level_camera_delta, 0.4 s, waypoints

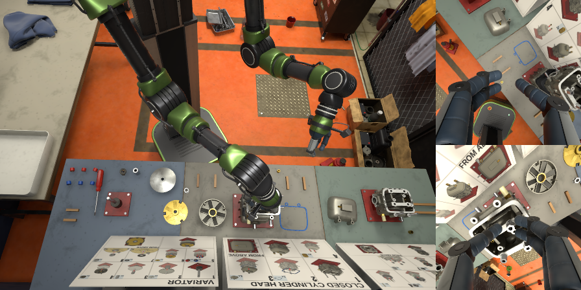R 170 829 156, 0 100 0, -85 1 53, 19, tips 0 -18 145, 12 18 146, -12 17 147. L 369 768 331, 18 93 -32, -67 -12 -73, 21, tips 0 20 146, 12 -18 146, -12 -18 146. Base. Camera 1080, 4 91 41, 100 -4 0

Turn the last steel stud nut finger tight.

R499500500500479500501t500499500i500500501m500501500 L500500500500500500500t500499499m500500501 B500500500
